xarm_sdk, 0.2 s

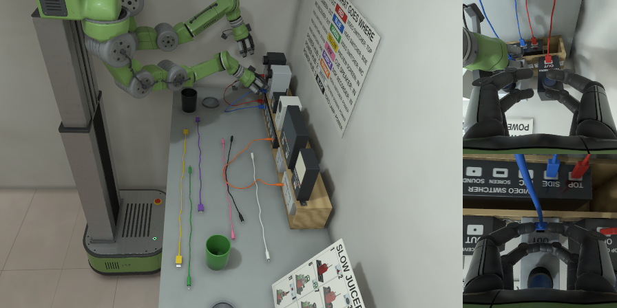R 677 187 160, 84 3 -55, -5 100 -3, 14, tips 19 -13 130, 18 17 131, -18 4 131, -18 -5 131. L 603 298 279, 47 -8 -88, 17 99 0, 18, tips 18 17 131, 18 -17 131, -18 -17 130, -18 16 131. Base. Camera 318 -1248 1070, 12 73 -68, 99 -8 9
right.set_servo_cartesian([677.3, 186.6, 159.7, -176.4, 56.7, -173.9])
right.set_gripper_position(96)
right.move_thumb(19.0, -13.3, 130.2)
right.move_index(18.4, 17.0, 130.6)
right.move_middle(-18.4, 4.3, 131.3)
right.move_ring(-18.4, -5.2, 131.0)
left.set_servo_cartesian([603.1, 297.6, 279.0, 179.9, 28.4, 170.3])
left.set_gripper_position(120)
left.move_thumb(18.3, 16.6, 130.8)
left.move_index(18.4, -17.3, 130.6)
left.move_middle(-18.4, -17.0, 130.4)
left.move_ring(-18.4, 16.5, 130.6)
base.move(0.0, 0.0, 0.0)

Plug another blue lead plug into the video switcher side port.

right.set_servo_cartesian([683.0, 188.7, 166.0, -176.0, 63.8, -173.1])
right.set_gripper_position(0)
right.move_thumb(19.0, 4.6, 117.8)
right.move_index(20.4, -12.1, 110.7)
right.move_middle(-18.4, -23.7, 107.3)
right.move_ring(-18.4, 22.8, 108.0)
left.set_servo_cartesian([604.3, 297.7, 278.2, 179.9, 28.3, 170.3])
left.move_thumb(18.4, 16.9, 131.2)
left.move_index(18.4, -17.6, 130.1)
left.move_middle(-18.4, -17.0, 130.3)
left.move_ring(-18.4, 16.2, 130.2)
base.move(-0.1, 0.0, 0.0)
